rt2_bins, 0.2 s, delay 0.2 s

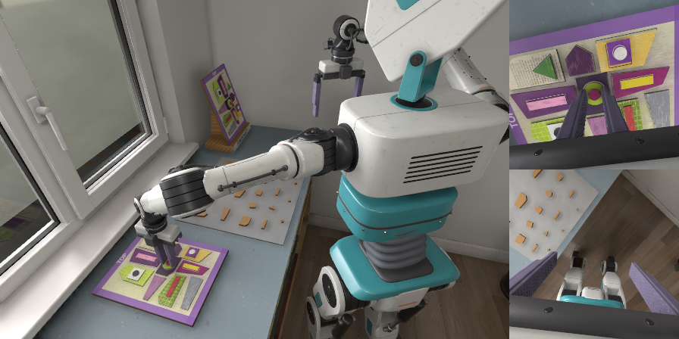R 370 40 1151, 0 0 -100, 0 -100 0, 128. L 161 666 794, 0 0 -100, -53 -85 0, 25. Base. Camera -491 485 1590, 80 -14 -59, -21 -98 -4

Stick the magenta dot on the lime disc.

0 128 128 128 128 128 128 0 128 128 131 128 128 128 205 128 128 128
